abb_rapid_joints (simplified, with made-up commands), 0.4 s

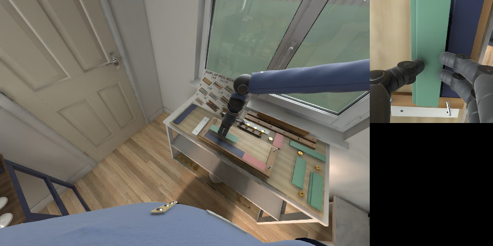R joints 98 33 -115 113 -68 -2 13, 668 -129 833, 0 1 -100, -92 40 1, 22, tips 0 -22 177, 15 22 179, -15 22 179. Torso joints 693. Base. Camera 132 12 1505, 63 15 -76, 23 -97 0
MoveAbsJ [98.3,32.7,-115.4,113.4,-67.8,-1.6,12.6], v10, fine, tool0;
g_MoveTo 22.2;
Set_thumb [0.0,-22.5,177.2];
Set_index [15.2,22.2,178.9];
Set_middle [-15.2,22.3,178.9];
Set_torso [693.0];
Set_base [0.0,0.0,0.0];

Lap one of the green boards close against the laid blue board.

MoveAbsJ [97.6,32.4,-115.7,113.1,-67.7,-2.5,12.6], v30, fine, tool0;
g_MoveTo 7.4;
Set_thumb [0.0,-10.6,172.9];
Set_index [15.2,12.8,175.8];
Set_middle [-15.2,12.4,175.6];
Set_base [0.0,-0.1,0.0];
